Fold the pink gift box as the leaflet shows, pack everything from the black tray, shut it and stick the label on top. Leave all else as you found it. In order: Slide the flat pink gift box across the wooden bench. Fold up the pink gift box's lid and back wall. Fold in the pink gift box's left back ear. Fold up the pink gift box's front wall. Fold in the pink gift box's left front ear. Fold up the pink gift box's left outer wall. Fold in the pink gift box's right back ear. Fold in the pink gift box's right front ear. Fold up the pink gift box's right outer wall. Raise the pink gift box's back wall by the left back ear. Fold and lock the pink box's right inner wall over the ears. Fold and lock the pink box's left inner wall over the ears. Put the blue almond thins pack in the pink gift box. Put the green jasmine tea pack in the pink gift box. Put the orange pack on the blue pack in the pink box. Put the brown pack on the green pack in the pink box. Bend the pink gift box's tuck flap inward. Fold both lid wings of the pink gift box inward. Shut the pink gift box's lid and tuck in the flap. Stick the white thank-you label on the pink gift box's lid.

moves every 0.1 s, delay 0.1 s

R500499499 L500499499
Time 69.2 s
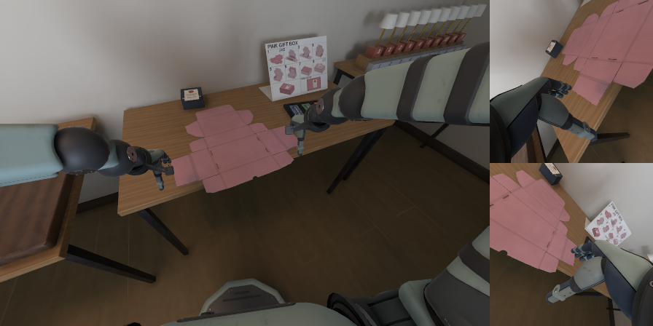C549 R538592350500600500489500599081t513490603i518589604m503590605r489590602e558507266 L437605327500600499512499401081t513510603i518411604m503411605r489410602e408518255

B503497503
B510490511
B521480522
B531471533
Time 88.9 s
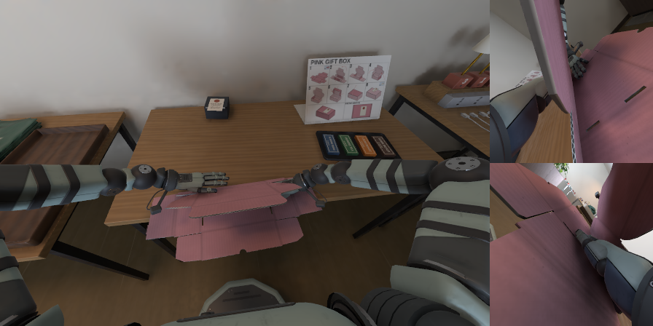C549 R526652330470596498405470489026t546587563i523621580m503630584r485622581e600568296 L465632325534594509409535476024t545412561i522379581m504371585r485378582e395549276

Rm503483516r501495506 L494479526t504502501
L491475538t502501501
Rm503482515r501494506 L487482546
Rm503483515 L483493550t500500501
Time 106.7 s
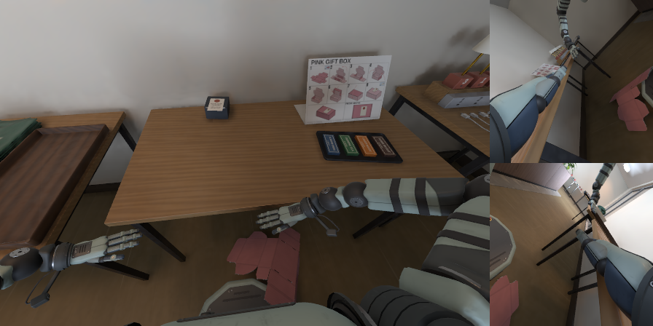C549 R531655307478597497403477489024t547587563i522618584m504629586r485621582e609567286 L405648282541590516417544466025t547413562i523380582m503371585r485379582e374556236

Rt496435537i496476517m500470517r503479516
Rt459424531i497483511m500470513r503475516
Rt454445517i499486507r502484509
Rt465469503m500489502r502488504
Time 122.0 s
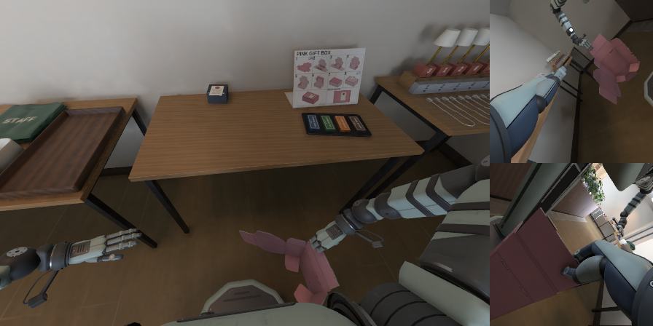C549 R563664290484598492411483458000t513535604i517545605m503542605r490541601e604555288 L405646282541590516417544466025t547413562i523380582m503371585r485379582e375556235

R500478499e500479500 L501478499e500479500
R500479499e500480501 L501479499e500480500
R500479500e500480501 L500479499e500480501
R501478500e500479501 L500479499e500480501
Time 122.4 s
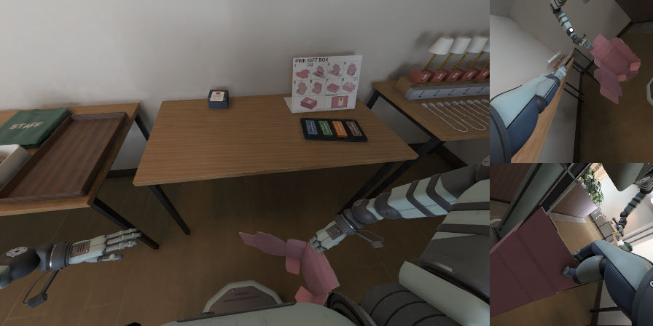C549 R563664290484598492411483458000t513535604i517545605m503542605r490541601e604555288 L405646282541590516417544466025t547413562i523380582m503371585r485379582e375556235

R500477499e500478500 L500477499e500478500
R500477499e500477500 L500476499e500478500
R500479499e500480501 L501479499e500480500
R501479499e500479501 L501479499e500480500
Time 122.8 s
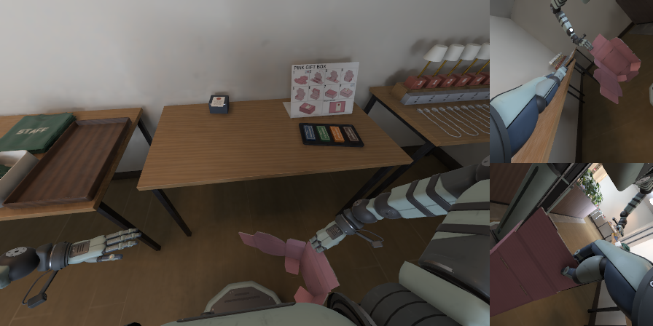C549 R563663290484598492411483458000t513535604i517545605m503542605r490541601e604555288 L404646282541590516417544466025t547413562i523380582m503371585r485379582e375556235

R501479499t498529484r500499500e500479501 L500479499e500480500
R500477499e500478500 L500477499e500479500
R500477499e500478500 L501477499e500479500
R500478499e500479500 L501478499e500479500
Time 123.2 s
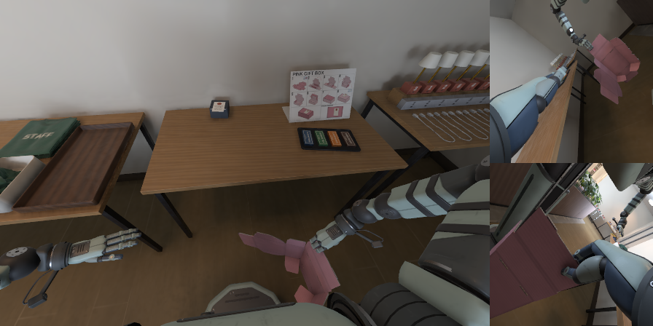C549 R562664290484598492411483458000t512534604i517545605m503542605r490542601e604555288 L404646282541590516417544466025t547413562i523380582m503371585r485379582e375556235

R501478499e500479500 L500479499e500480500
R501480499e500480501 L500480499e500481500
R500480499e500481501 L500480499e499481500
R500482499e500483502 L501482499e499482500
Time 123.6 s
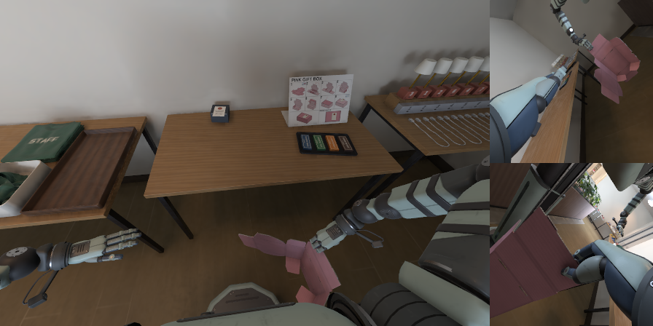C549 R563664290484598492411483458000t512534604i517545605m503542605r490542601e604555288 L404646282541590516417544466025t547413562i523380582m503371585r485379582e375556235

R500485500e500486502 L501486499e499486501
R501491499e500491502 L500491499e499491501
R501496499 L500495499
hold
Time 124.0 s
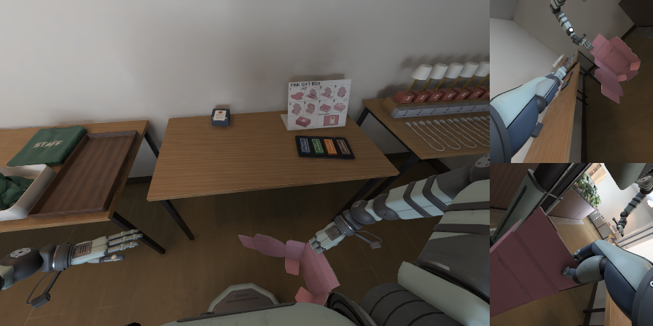C549 R563666290485598492411483458000t512534604i517545605m503542605r490542601e604556289 L404648282541590516417544466025t547413562i523380582m503371585r485379582e374557236

hold
R500498499
hold
R500498499
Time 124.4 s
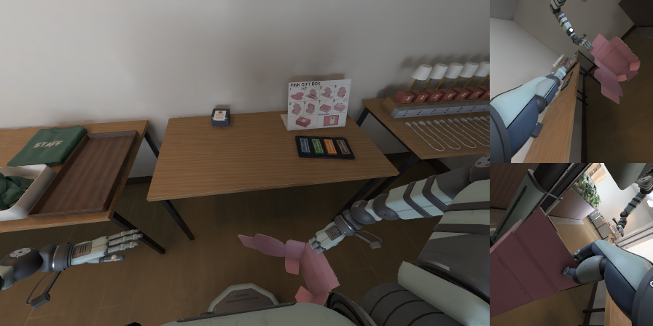C549 R563666290484598492411483458000t512534604i517545605m503542605r490542601e604556289 L405648282541590516417544466025t547413562i523380582m503371585r485379582e374557235

R499492503
R498485508
R497476513500501501500
R496469517t499529484r500497499
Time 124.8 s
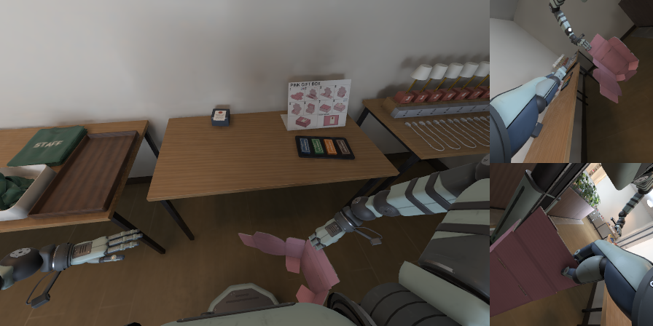C549 R562662293484598492411482458000t512534604i517545605m503542605r490542601e603554289 L405648282541590516417544466025t547413562i523380582m503371585r485379582e374557235

R495462522499501501500
R494458524499501501500
R493456524500501502500
R491454521500502502500
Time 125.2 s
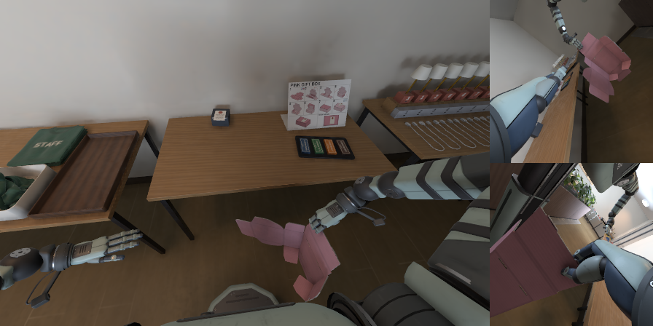C549 R559646303483598492410481460000t512534604i517545605m503542605r489541602e602544285 L405648282541590516417544466025t547413562i523380582m503371585r485379582e374557235

R489453517499502502500e502484483
R488452513499501502500e503486482
R487451509499501503500
R486451505499501503500
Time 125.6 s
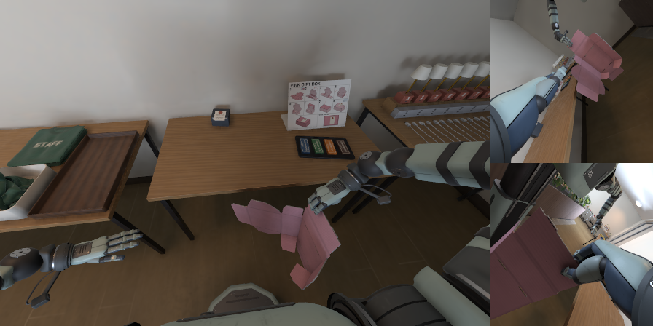C549 R554626310480598491410478462000t512534604i517545605m503542605r489541602e603537277 L405648282541590516417544466025t547413562i523380582m503371585r485379582e374557235

R484451502
R484451501499501502500
R483450501499501503500
R484451501499501503500
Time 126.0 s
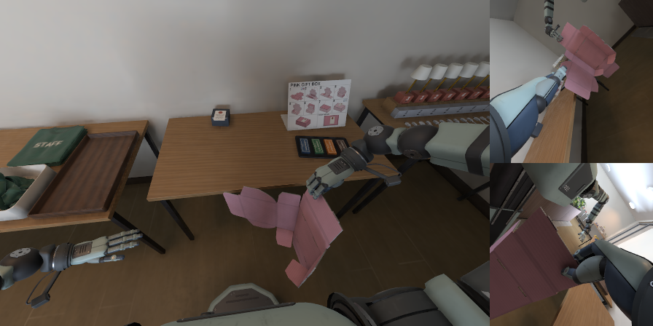C549 R548606311476597490410475464000t512534604i517545605m503542605r489541602e604532269 L405648282541590516417544466025t547413562i523380582m503371585r485379582e374557236

R483452501499501503500
R482453501499501503500
R480453502499500503500r501496498
R478453502499500503500
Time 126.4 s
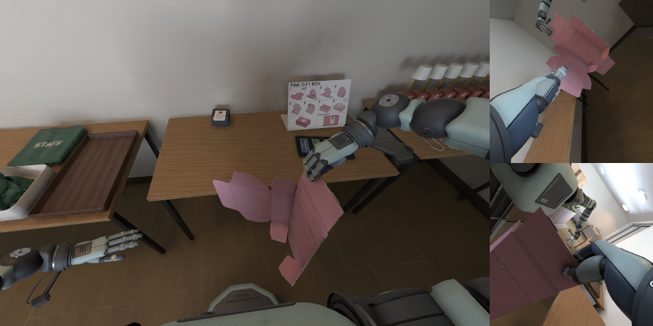C549 R540585313473596490411471465000t512534604i517545605m503542605r489541602e605532265 L405648282541590516417544466025t547413562i523380582m503371585r485379582e374557236

R476455503498501504500
R474457503498501504500
R473458503499501504500
R471458504499501504500
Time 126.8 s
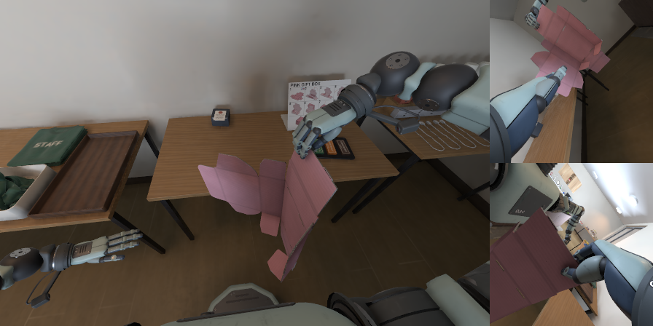C549 R529567314469594488412466466000t512534604i517545605m503542605r489541601e605533269 L405648282541590516417544466025t547413562i523380582m503371585r485379582e374557235

R469459504499501504500
R468461505499501504500
R466464508499502504500
R464468512499502504500
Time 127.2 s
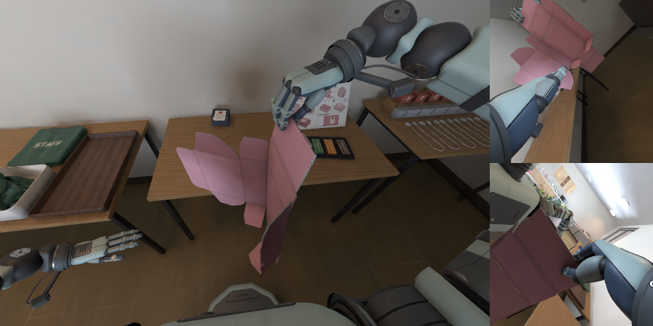C549 R516550317464593487413462468000t512534604i517545605m503542605r489541601e599531276 L405648282541590516417544466025t547413562i523380582m503371585r485379582e374557235

R461476517499501504500
R459484521499501504500
R458491524499502504500
R459496525499502504500
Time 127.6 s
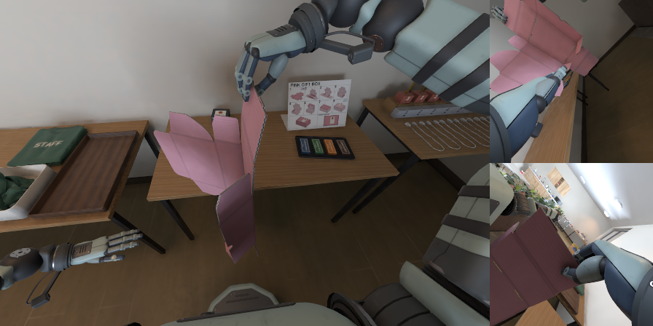C549 R499541325460591486414458471000t512534604i517545605m503542605r489541601e586529287 L405648282541590516417544466025t547413562i523380582m503371585r485379582e375557235

R463498524499501504500
R468499521499501503500
R475499516
R482499511500501502500
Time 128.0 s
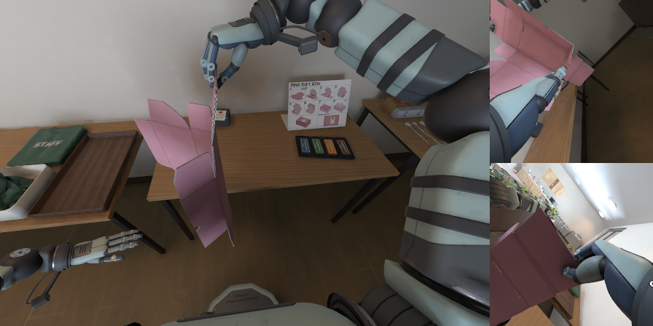C549 R483540335457589485415454473000t512534604i517545605m503542605r489541601e571531297 L405648282541590516417544466025t547413562i523380582m503371585r485379582e375556235

R491499506
hold
hold
R503499498500501501500
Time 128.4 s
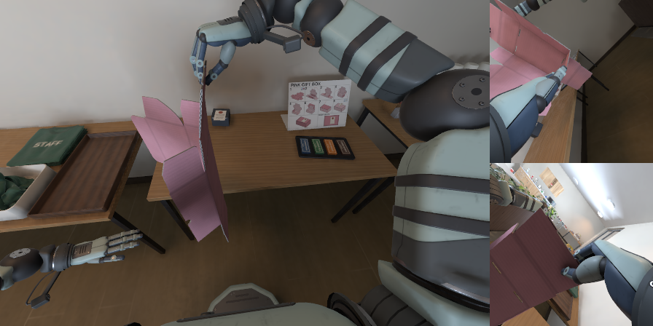C549 R479540338455588486416453473000t512534604i517545605m503542605r489541601e565533300 L405648282541590516417544466025t547413562i523380582m503371585r485379582e375556235

hold
hold
hold
B505501500
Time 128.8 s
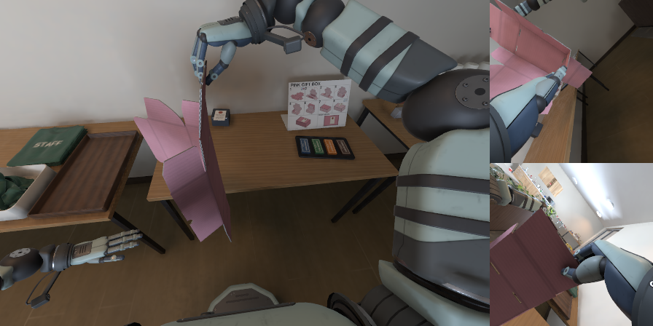C549 R479540338455588486416453474000t512534604i517545605m503542605r489541601e565533300 L405648282541590516417544466025t547413562i523380582m503371585r485379582e375556235

B514502500
B524503500
B534505500
B542506500
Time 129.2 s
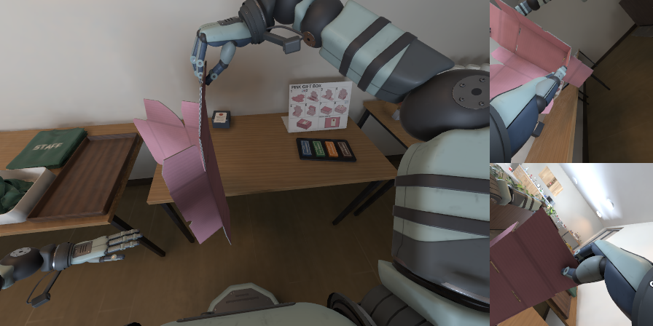C549 R479540339455588486416453474000t512534604i517545605m503542605r489541601e565533300 L404648283541590517417544466025t547413562i523380582m503371585r485379582e375557236

B548507500
B551507500
B553508500
B552508501
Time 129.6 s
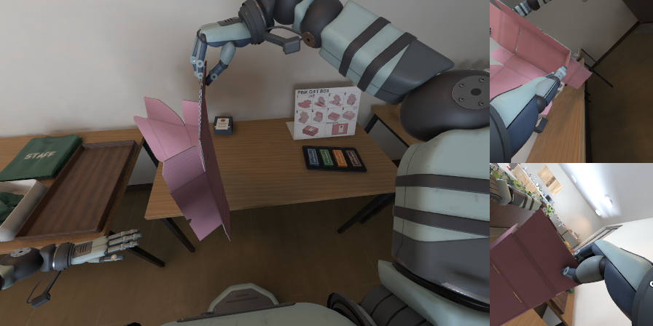C549 R479540338455588486416453474000t512534604i517545605m503542605r489541601e565533297 L405648282541590516417544466025t547413562i523380582m503371585r485379582e376557232

B548507501
B542506500
B534505500
B525504500
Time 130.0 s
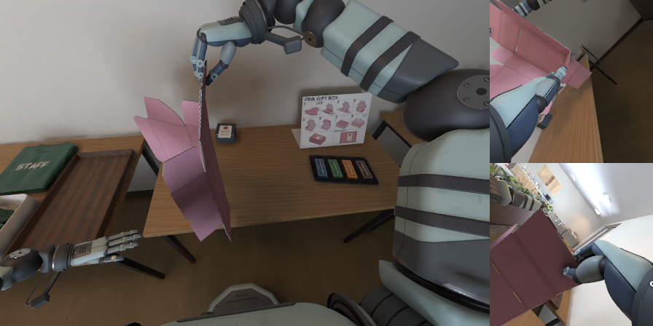C549 R479540337455588486416453474000t512534604i517545605m503542605r489541601e566532296 L405648281541590516417544466025t547413562i523380582m503371585r485379582e376556232

B515502500
hold
hold
hold
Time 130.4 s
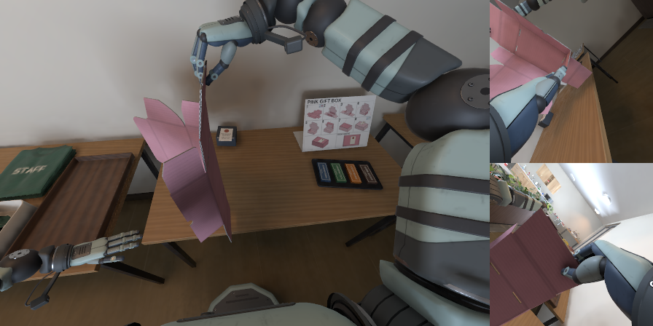C549 R479540337455588486416453474000t512534604i517545605m503542605r489541601e566532298 L405648281541590516417544466025t547413562i523380582m503371585r485379582e375556234

hold
hold
hold
hold
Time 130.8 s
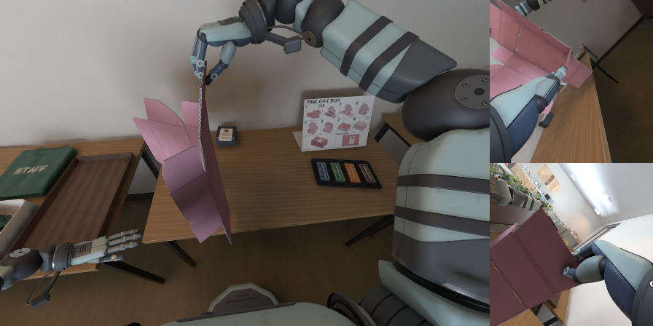C549 R479540338455588486416453474000t512534604i517545605m503542605r489541601e565533300 L405648282541590516417544466025t547413562i523380582m503371585r485379582e375556235

R503498497
hold
R502498497
Re500505503
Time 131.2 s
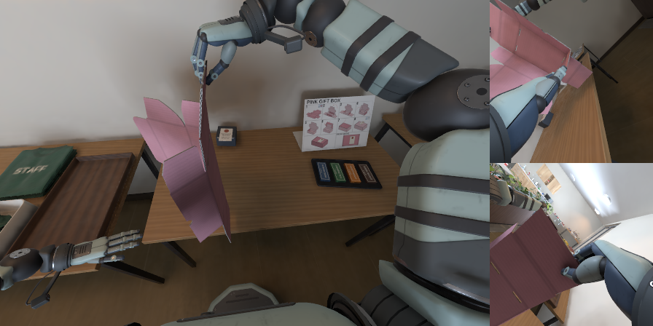C549 R479540338455588486416453474000t512534604i517545605m503542605r489541601e565533300 L405648282541590516417544466025t547413562i523380582m503371585r485379582e375556235

R502502501t499528484
R505508504500500501500
R507513510500501501500
R510518514500502501500
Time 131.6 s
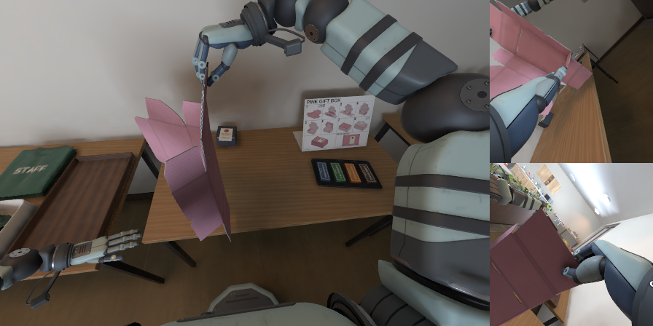C549 R480542339454588486416452474000t512534604i517545605m503542605r489541601e566534300 L405648282541590516417544466025t547413562i523380582m503371585r485379582e375556235

R513519515
R516519514500501501500
R520517511
R527513508500501502500
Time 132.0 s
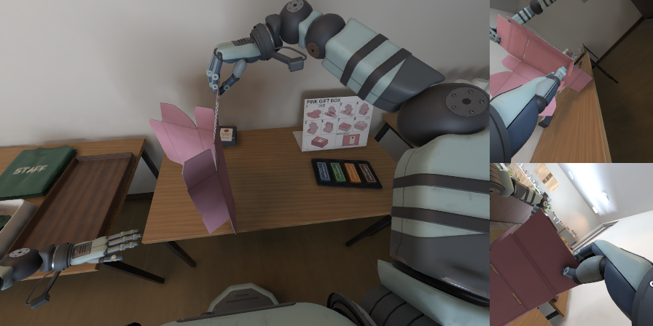C549 R485550346453587487416452476000t512534604i517545605m503542605r489541601e568538302 L405648282541590516417544466025t547413562i523380582m503371585r485379582e375556235

R532511505
R534509504499500501500
R534509503499499501500
R535511504t498527485r501496498
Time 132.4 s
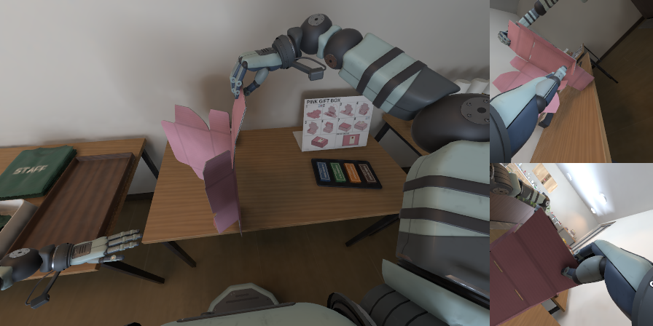C549 R497554349452586486417450477000t512534604i517545605m503542605r489541601e576541302 L405648282541590516417544466025t547413562i523380582m503371585r485379582e375556235

R536513504500500502500
R538513504499500502500
R539513503499500502500
R538512503
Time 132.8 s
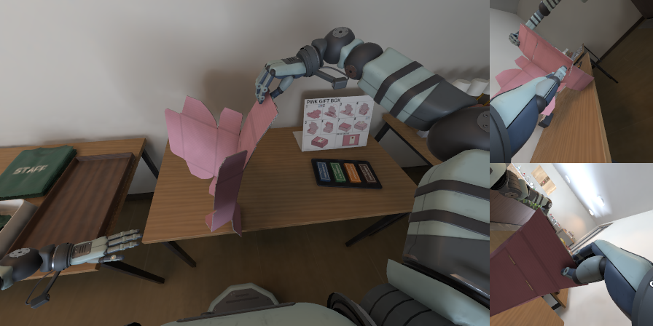C549 R512559351449585486418447477000t512534604i517544605m503542605r490539601e585545300 L405648282541590516417544466025t547413562i523380582m503371585r485379582e375556235

R537513502500500502500
R537514502500500502500
R537515502499500502500
R536516503499500502500e510510497
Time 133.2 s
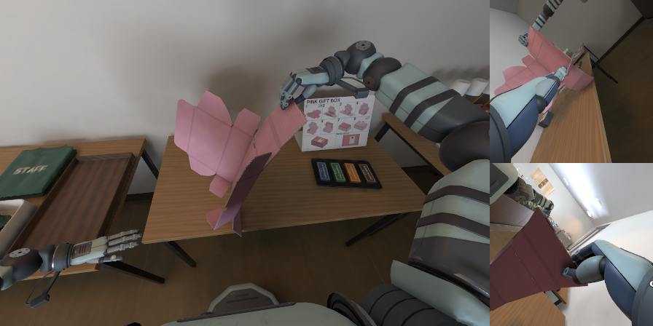C549 R527565352447583485420445478000t512534604i517544604m503542605r490539600e592550298 L405648282541590516417544466025t547413562i523380582m503371585r485379582e374556235

R535517503499500502500t499529484i499482490r500499499e509510496
R534517501500500502500e508509498
R535518502500501502500e507510498
R534519501499501503500i498484491e505510499
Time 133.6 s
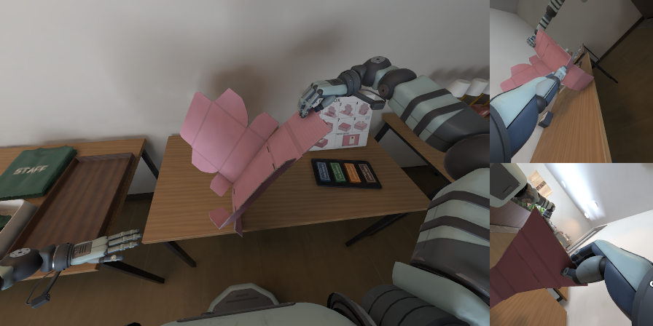C549 R542572354444581485422442479000t512533604i518544604m503542605r490540600e596555296 L405648282541590516417544466025t547413562i523380582m503371585r485379582e374557235

R533521501499501503500e504512501
R530523501499500503500i498485492e503516502
R528525501499500503500t499530484i498486493
R526526500499501503500
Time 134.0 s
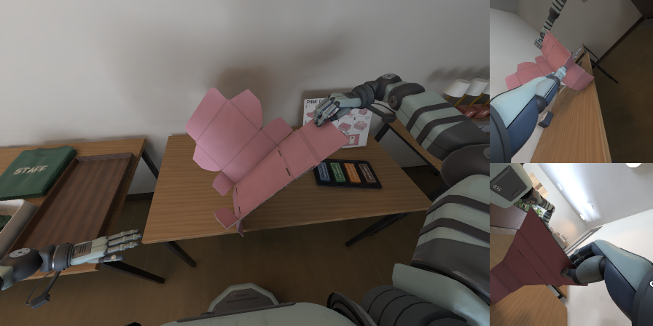C549 R555581355440578484424438481000t512533604i518543604m503542605r489540601e599560295 L405648282541590516417544466025t547413562i523380582m503371585r485379582e374557235

R523525499500501503500i499484492
R519521499500501502500i500482490
R513513499
R506506498500500501500
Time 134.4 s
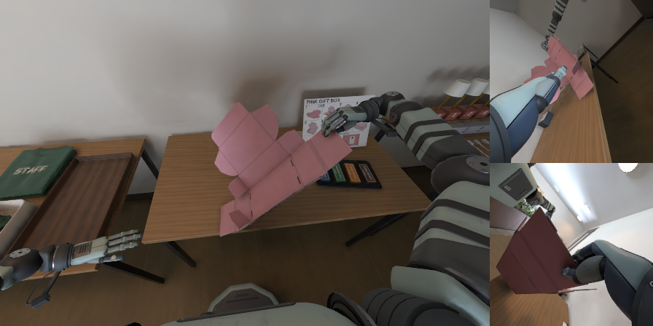C549 R564591355437576484426435482000t512534604i517544604m503542605r489540600e600567296 L404648282541590516417544466025t547413562i523380582m503371585r485379582e374557235

hold
hold
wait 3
R499499498
hold
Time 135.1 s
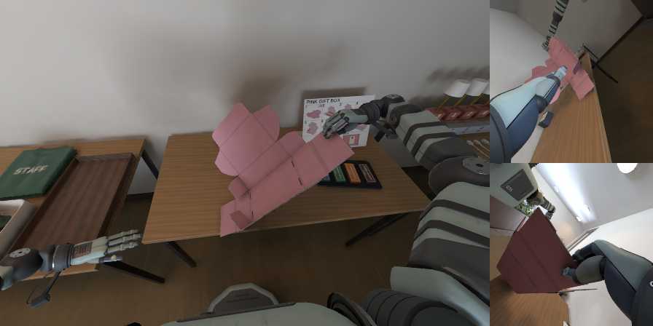C549 R565592355436575484427434482000t512534604i517544604m503542605r489540600e600568296 L405648282541590516417544466025t547413562i523380582m503371585r485379582e374557235

hold
hold
R500501499 L500502499
R500506499e498508502 L500506499e500508500
R500513498e498515502 L500513498e500514500
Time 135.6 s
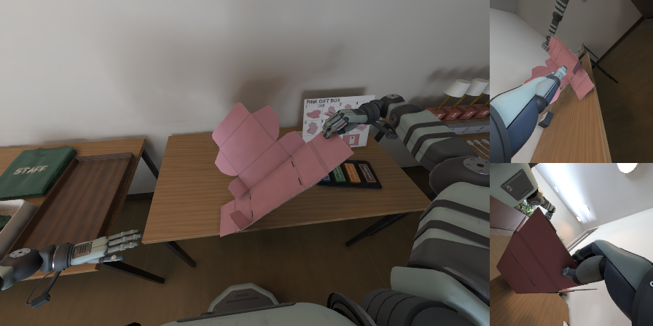C549 R564592355436575484427434482000t512534604i517544604m503542605r489540600e600568296 L404648282541590516417544466025t547413562i523380582m503371585r485379582e374557235

R500519498e499521501 L501518498e500520500
R500522499e499523501 L501523499e499524500
R500524499e498523502 L500525500e498525501
R500521498e498520502 L500521499e499522501
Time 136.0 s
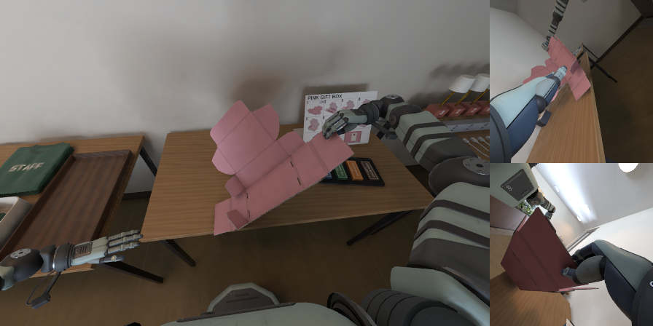C549 R564592355436575484427434482000t512533604i517544604m503542605r489540600e601569296 L405649282541590516417544466025t547413562i523380582m503371585r485379582e374557235

R500521498e498521501 L500520499e500522500
R500521498e498523502 L500520499e500522500
R500521499e498523502 L500521499e500523500
R500520499t500530484i499483491r501499500e498522502 L500521499e500522500
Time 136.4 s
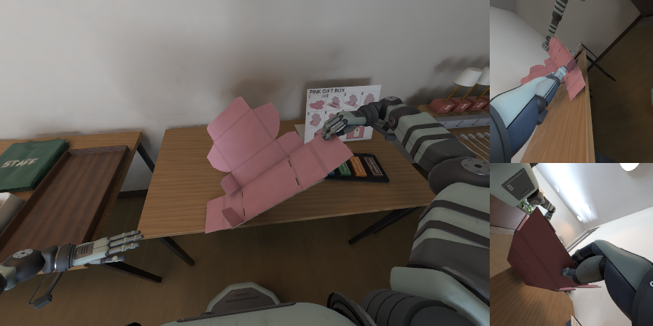C549 R564593355436575484427434482000t512533604i517544604m503542605r489540600e601569296 L405650282541590516417544466025t547413562i523380582m503371585r485379582e374558235

R500521499e499522501 L501522499e500523500
R500520498e499521501 L501520499e500521500
R500518498i498485492r500498499e499520501 L500517499e500519500
R500518498e498520502 L500518499e500519501
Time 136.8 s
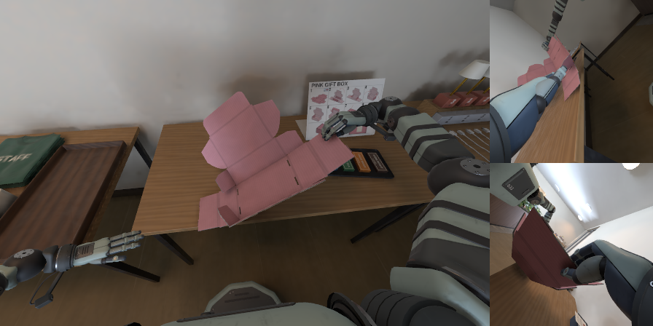C549 R564594355436575484427434482000t512533604i518543604m503542605r490541601e601569296 L405650282541590516417544466025t547413562i523380582m503371585r485379582e374558235

R500519499e498521502 L500519499e500521501
R500519499i497487494e498520502 L500519499e500521500
R500519499e498520502 L500519499e500520500
R500518498t500531483i496489495e498519501 L500518499e500520500
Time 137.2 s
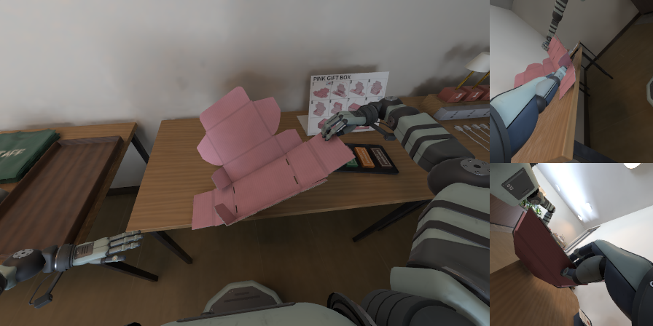C549 R564594355436575484427434482000t512533604i520543604m503542605r490540601e600569296 L404650282541590516417544466025t547413562i523380582m503371585r485379582e374558235

R500519498i495493496e498521501 L500519499e500521500
R500517498i497489495e498521501 L501518499e501519500
R500513499i499482490e498518501 L501513499e501515500
R500507499i498483491e498511501 L500507499
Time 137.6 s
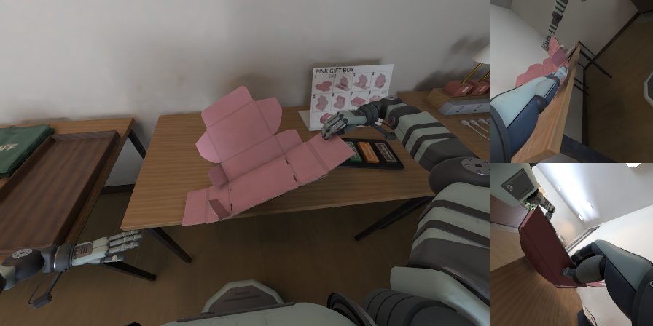C549 R564593355436575484427434482000t512534604i518545605m503542605r490540601e601568296 L405649282541590516417544466025t547413562i523380582m503371585r485379582e374557235

Ri497487493
hold
Rt501530483i499483491
Ri501480489
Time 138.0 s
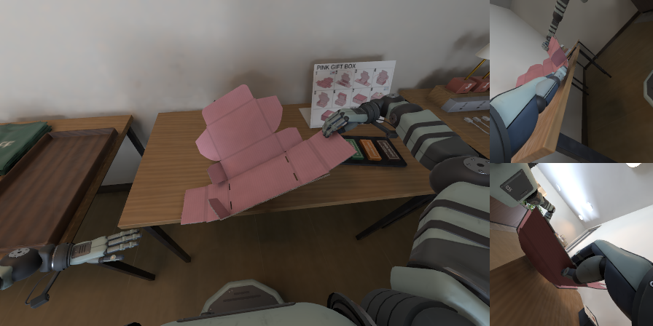C549 R564591355436575484427434482000t511534604i514544604m503542605r490540601e600568296 L404648282541590516417544466025t547413562i523380582m503371585r485379582e374556235

hold
Ri499483491
R500504498t502531483i498486493
R499511498500500502500
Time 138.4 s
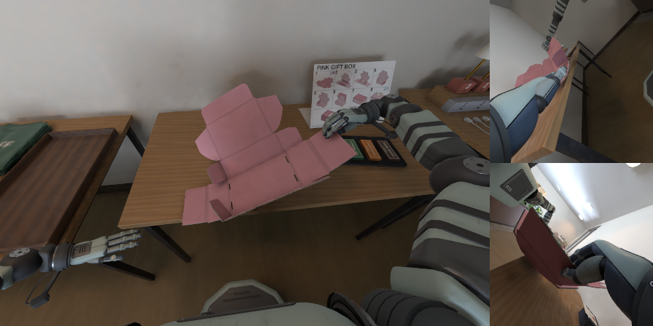C549 R564591355436575484427434482000t511533604i518543604m503542605r490540601e600568296 L404648282541590516417544466025t547413562i523380582m503371585r485379582e374556235

R499521497499500504500
R498528497499500505500
R497532497499500505500i497487494
R496533497499500506500
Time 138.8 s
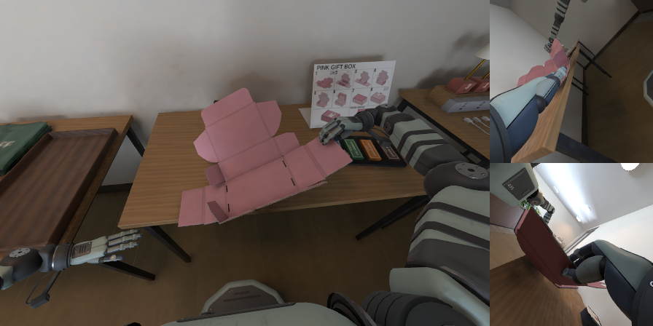C549 R563599354433572483430431483000t512533604i519543604m503542605r490540601e601573296 L404648282541590516417544466025t547413562i523380582m503371585r485379582e374556235

R496532496499500506500
R496530496499501505500i496489494
R496527497499501504500
R495526497499501504500
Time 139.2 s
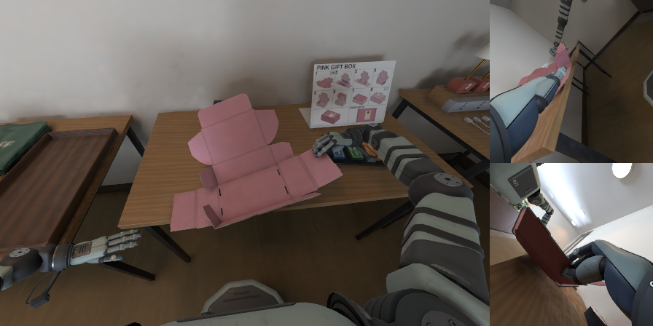C549 R562613353427566483436425484000t512533604i521543604m503542605r490540601e600583297 L404648282541590516417544466025t547413562i523380582m503371585r485379582e374556235

R495526496499500504500
R495525496499500503500i496488494
R495522497499501503500
R496518497t502531483i498484492
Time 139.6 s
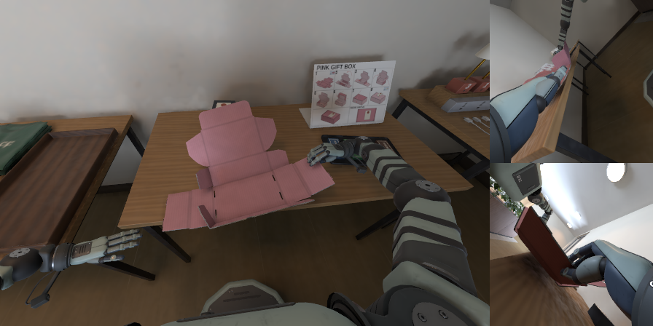C549 R559623352423562482440421486000t512533604i518544604m503542605r490540601e597590298 L404648282541590516417544466025t547413562i523380582m503371585r485379582e374556235

R496515497500500502500i502481490m501490494
R497513497500500502500
R497512498i499484492
R497512498500500501500i499485492m499488493r501498499
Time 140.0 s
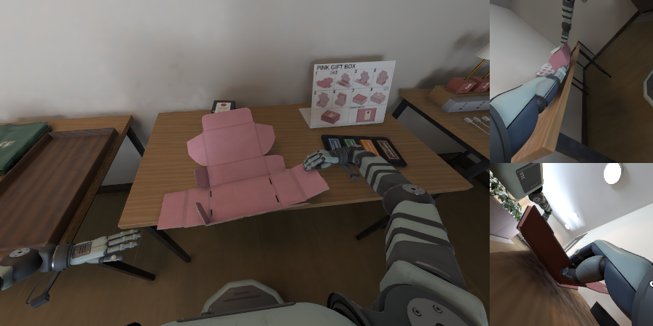C549 R558630352421559482443419487000t513533604i517543604m506542605r490540600e594596298 L404648282541590516417544466025t547413562i523380582m503371585r485379582e374556235

R497509497500500501500
R498505498
Rm501491495
R500499499500500500500
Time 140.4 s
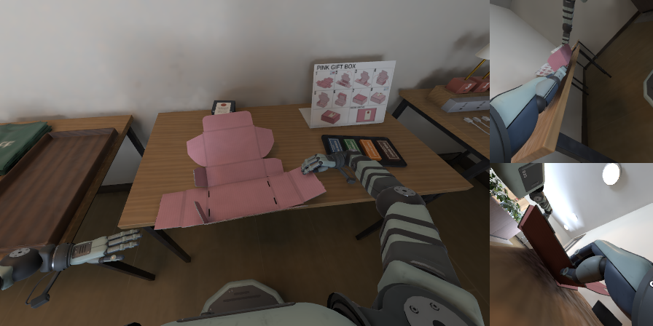C549 R557634351420558482444418487000t512533604i517543604m503541605r491539600e592598299 L405648282541590516417544466025t547413562i523380582m503371585r485379582e374556235

hold
L503497501499497502500
L508494505497492505500e507482511
R501500498 L512490509495488508500e512472519
